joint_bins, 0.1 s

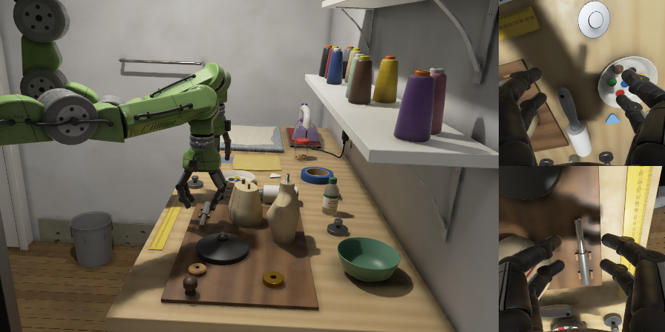R joints -32 -8 83 21 140 118 6, 469 45 976, 0 0 -100, -97 24 0, 47, tips 18 -31 147, 18 32 147, -18 32 147, -18 -32 147. L joints 9 -5 56 64 61 -151 -62, 512 274 1008, 2 2 -100, 42 91 3, 95, tips 18 56 146, 18 -56 147, -18 -56 147, -18 55 147. Torso joints 822. Base. Camera 460 -918 1410, 13 94 -33, 99 -12 4

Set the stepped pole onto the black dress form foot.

128 129 127 127 128 128 124 73 128 132 127 128 122 126 128 122 126 128 134 126 126 134 121 128 129 127 106 180 128 126 128 128 130 128 128 130 128 128 126 128 128 128 128 128
